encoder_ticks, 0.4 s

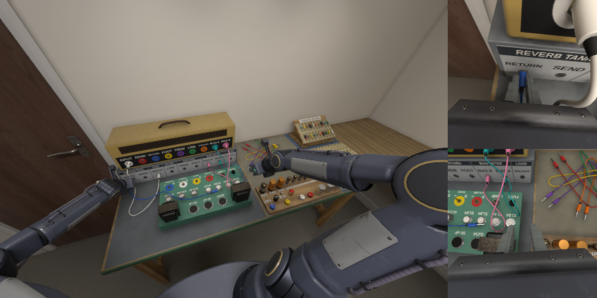R joints 55 3 44 123 -19 17 -11, 454 -288 206, 59 9 -80, 15 -99 0, 28. L joints 51 66 59 86 -114 37 50, 672 333 48, 70 1 -72, 1 -100 0, 12. Torso joints 524. Base. Head -16 41. Camera 51 -23 726, 73 -21 -66, -28 -96 0
2678,2082,2552,3446,1834,2247,1923,28,2624,2798,2716,3021,749,2470,2621,12,524,0,0,2048,1864,2514

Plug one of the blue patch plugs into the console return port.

2676,2084,2551,3445,1829,2248,1928,28,2614,2805,2715,3002,746,2462,2618,0,524,0,0,2048,1865,2514
